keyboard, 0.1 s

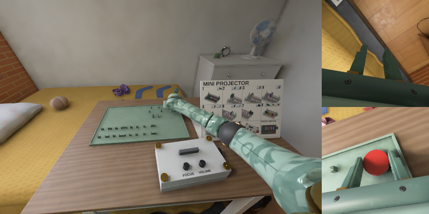R 74 459 665, 2 65 76, 100 0 -2, 48. L -519 421 -30, 0 100 0, -72 0 -69, 30. Base. Head -27 35. Camera 1284, 0 57 82, 100 0 0

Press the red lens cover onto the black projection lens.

R> r17 s3 x10 L> d7 r14 w4 e2
